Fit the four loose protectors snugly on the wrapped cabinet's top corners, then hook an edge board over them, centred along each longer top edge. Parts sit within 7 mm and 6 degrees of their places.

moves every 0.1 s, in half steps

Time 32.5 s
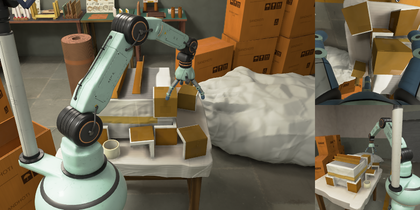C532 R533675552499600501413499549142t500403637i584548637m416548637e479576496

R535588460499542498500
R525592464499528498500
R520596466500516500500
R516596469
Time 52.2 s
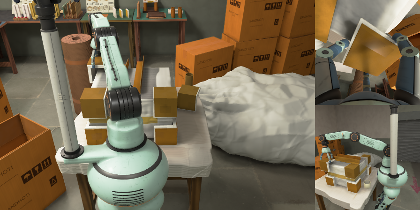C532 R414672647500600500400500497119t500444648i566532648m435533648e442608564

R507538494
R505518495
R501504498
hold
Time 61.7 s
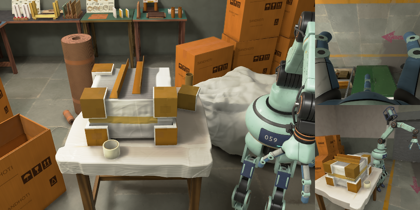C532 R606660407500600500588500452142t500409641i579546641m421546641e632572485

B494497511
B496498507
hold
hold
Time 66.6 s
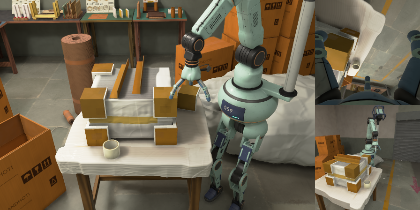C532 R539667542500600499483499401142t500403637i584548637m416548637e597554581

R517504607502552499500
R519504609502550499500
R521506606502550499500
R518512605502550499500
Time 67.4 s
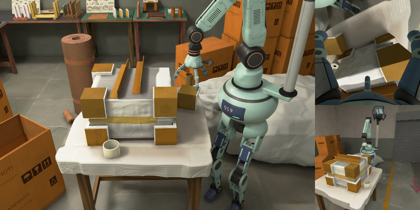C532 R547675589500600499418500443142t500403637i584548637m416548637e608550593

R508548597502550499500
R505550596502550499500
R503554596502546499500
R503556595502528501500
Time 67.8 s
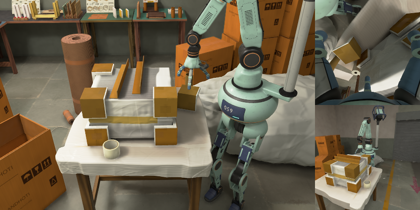C532 R548686610500600498403500474142t500403637i584548637m416548637e597552596

R502558593
R502562593
R500562591
R498564592
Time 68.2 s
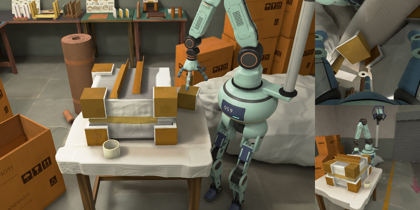C532 R548699630500600499403499476142t500403637i584548637m416548637e583558608

R499564589
R500564585
R500562577
R499552556
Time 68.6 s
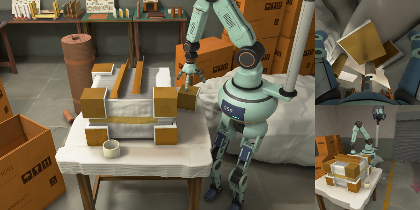C532 R548713647500600499403500476142t500403637i584548637m416548637e571568624

R499536534
R498520515
R499506502502500499500
hold
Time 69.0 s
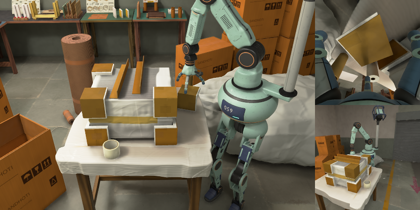C532 R548716650500600500403500476142t500403637i584548637m416548637e568572629

R500500500
R500504500t500508505i495497504m504497504
R505518495t500514509i489494508m510494508
R508532490500502500500t500513508m510494508
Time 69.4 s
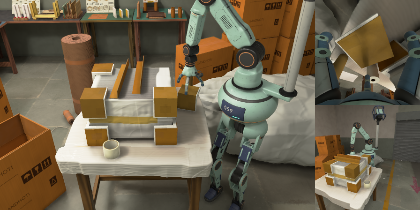C532 R549719649500600500403500476142t500413644i578545642m422545642e567573630

R506536492t500510505i490494507m511494507
R503530497t500507502i490495504m511494504
R502516499t500506501i490495502m511494502
Rt500504500i489494500m511494500
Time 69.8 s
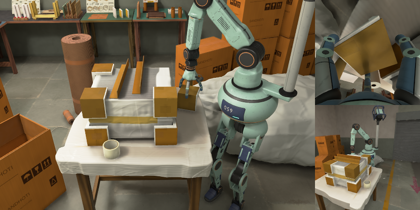C532 R549724649500600500403500477138t500421647i565538647m434539647e563577632

R500500500t500497499i499499501m502498501
Rt500501501i494496503m506494504
Rt500509503i488493504m512490505
Rt500512504i484491504m515489505
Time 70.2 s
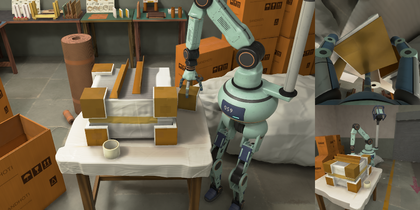C532 R549724649500600500403500477130t500420646i557533650m436538648e563577632

R500496500t500516505i484491501m518487502
R501476502t500516505i488493500
R499452504500504500500m516486501
R499440511500524500500i489492500
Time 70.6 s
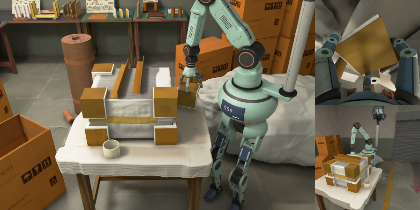C532 R549717649500600500402500480128t500421648i556533649m437538647e566573630

R500438515500544500500
R498440517500552500500m515485503
R497444519500556500500
R496446522500558500500t501515504i490491501m515484503
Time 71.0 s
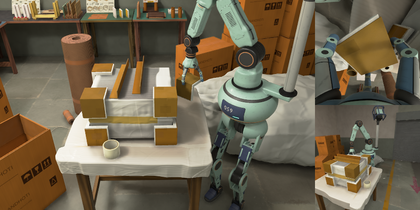C532 R549704653500600500402500521128t500421647i555532649m437538647e576565625

R497446526499558498500
R497448528499556498500
R495450528500556500500t501514504i490490501m514483503
R491450529500556500500
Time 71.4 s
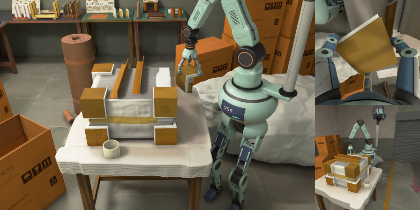C532 R548692659500600500420500560129t500420647i556532649m437537647e583560622

R491450529500556500500
R489450530500558500500
R485450529500558500500t501515504i492490501
R479452529500556500500
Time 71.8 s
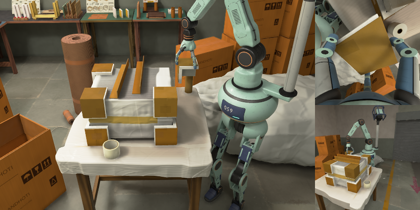C532 R545681666500600500453500588129t500419647i556531649m437536647e587558621

R473454524500556500500t501515504m513484503
R463460516502556499500
R455466508502556499500
R449476497500556500500t501516504m512484502
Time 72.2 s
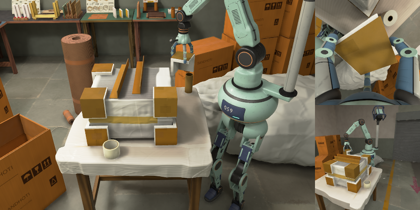C532 R537672669500600500494500600129t500419647i556530649m436536647e587558620

R445484488500558500500
R445494480500558500500
R446498475500558500500
R448502470500556500500t501516504i493491500m511484502
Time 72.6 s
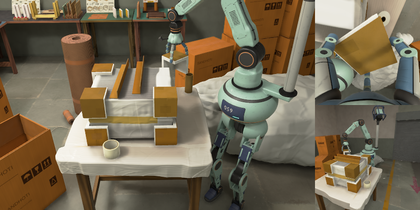C532 R525671664501600500537500593129t500419647i555530649m436535647e582560619

R450506468501556502500
R451508466501558502500
R457510462500556500500
R462512460500554500500t501516505i494490501m511486502
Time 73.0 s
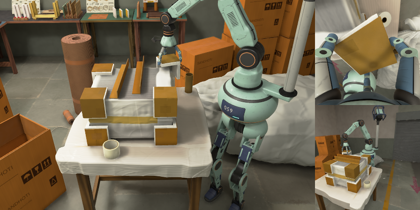C532 R515673656501600500572499569129t500418646i555530649m436535647e576563618

R467514463501548502500
R475516468499530502500
R482514474498512501500
R490508486500504500500
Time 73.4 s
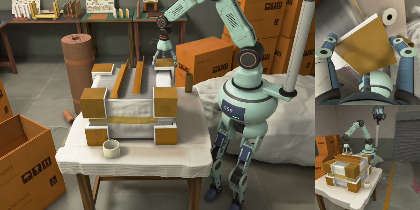C532 R510676649500600500584500554129t500418646i556529649m436535647e573564616

R497502497
hold
hold
R494510487
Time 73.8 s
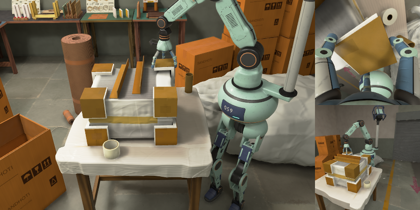C532 R509676649500600500584500554129t500418646i556529649m436535647e572564615

R489518476500502500500
R487516475t501517505
R487510481t501517505
R487512489t501518504
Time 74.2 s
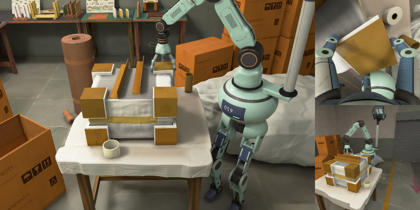C532 R508679644501600500585499553129t500421648i555532649m435537646e570566614

R490516494
R493514498
Rt501514503i494485500m514483503
R493510498
hold
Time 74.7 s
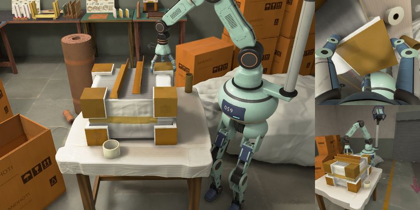C532 R507680644500600499585500553128t500424648i555534649m434539646e569566614

hold
R495504497
R497500497
R498498494t501512503i494486501m514482503
R500496494
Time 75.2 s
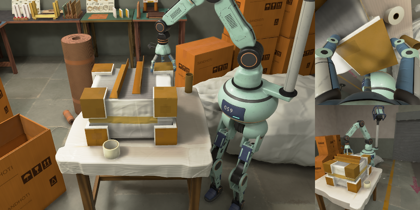C532 R507680644500600500585500553128t500423648i555533649m435538646e570566614

R501502496t501511503
R499510496
R499512496
hold
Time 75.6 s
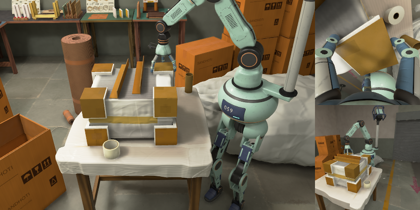C532 R508680643500600500585500552129t500422647i556532649m436538646e570566614

hold
R499506496t501509503i494492501m510487503
R497504497t500503501i498497500m503496501
R497498497t500499500i501501500m499501500
R499492496t500497500i503501500m497501500
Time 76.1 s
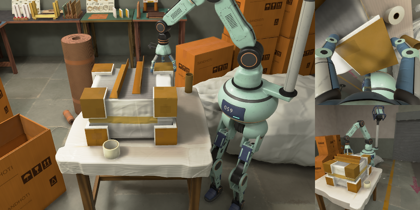C532 R508680643500600500585501552131t500421647i556534648m435539646e570565614

R499480496t500495499i505501500m495501500
R499472498t500487494i518509496m487505497
R500480500500500500500t500492495i518510495m490505497
Rt500497498i513507496m495503498
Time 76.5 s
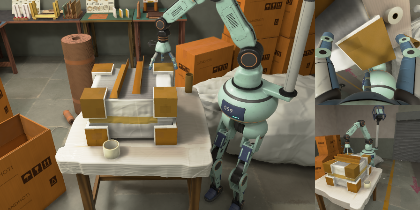C532 R508676643500600500585500553142t500410643i572541646m424544644e572564613

hold
Rt500502501i501501499
hold
hold
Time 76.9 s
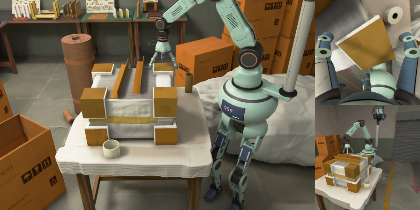C532 R508676643500600500585500553142t500412643i576544644m424544643e572564613

R496484499500486500500t500508503i493496503m506497503
R491468496500470500500t500513503i488493503m511494503
R480460489500456500500m510494503
R469458484500448500500i489494501m510494501
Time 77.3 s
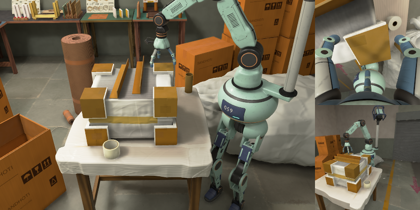C532 R505669641500600500569500572135t500424646i564537647m434538646e573563612

R459460480500444500500i490494500m511493500
R454466477500444500500t500501500i490494500m511494500
R452472476500444500500t500509500i490494500m510494500
R450474474498442501500t500510500i490494500m511494500
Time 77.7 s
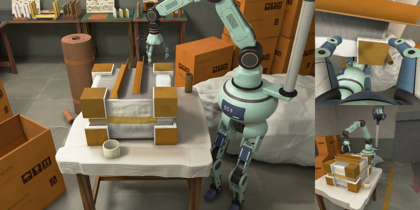C532 R495661636500600500532500595112t500430647i552530647m447531647e570565610

R450476474498444501500t500510500i490494500m511494500
R449480472500444500500t500509500i490494500m511494500
R449482472500444500500t500509500i490494500m511494500
R447484473500444500500t500509500i490494500m510494500
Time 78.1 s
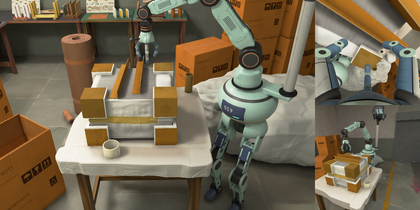C532 R484657630501600500490500599084t500442647i540523647m460524647e564569609

R448484475498444501500t500509500i490494500m510494500
R445486473498442501500t500510500i489494500m510494500
R445488473501442502500t500509500i489494500m510494500
R445492473501444502500t500512500i489494500m510494500
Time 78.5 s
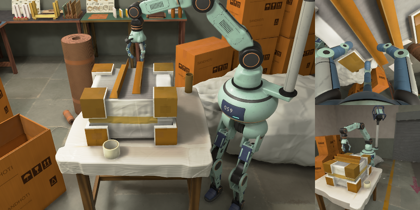C532 R472654624500600500448500585058t500454647i528516647m471517647e556576607

R446496475498444501500t500512500i495497500m506497500
R445500473498444501500t500512500i495497500m504497500
R445506472501444502500t500512500m503498500
R447512471501444502500t500506500m501499500
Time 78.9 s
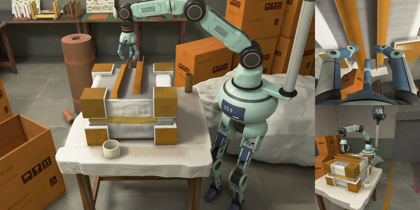C532 R460654618500600500417500556039t500469647i522513647m477513647e547586606

R451520472500444500500t500504499i493496498m507496498
R455528473500444500500t500505500i500500499m501499500
R462536475498446501500t500505499i495497498m505497498
R470538481498452501500t500503500i503502501m498501501
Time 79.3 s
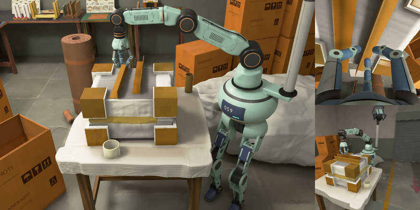C532 R451660612501600500402501518030t500474646i519511645m481511645e537601605

R482534488501464502500
R492526494501476502500i503502501
R499512496500488500500
hold
